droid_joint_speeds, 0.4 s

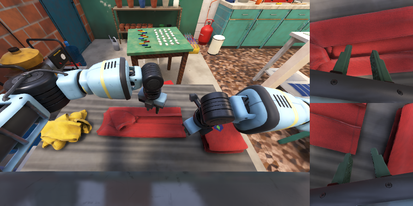R joints 103 45 -87 135 67 -91 61, 388 -159 78, 18 1 -98, 45 -89 8, 37. L joints 111 15 -90 96 80 -88 59, 483 11 83, 5 0 -100, -36 -93 -2, 37. Torso joints 391. Base. Head 0 52. Camera 195 0 507, 61 0 -79, 0 -100 0

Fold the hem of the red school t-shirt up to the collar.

[-0.15, -0.10, 0.02, 0.09, -0.29, -0.08, 0.75, 0.67, -0.05, -0.48, 0.03, -0.67, -0.11, 0.03, 0.31, 0.66, 0.000, 0.000, 0.000, 0.000, 0.00, 0.00]
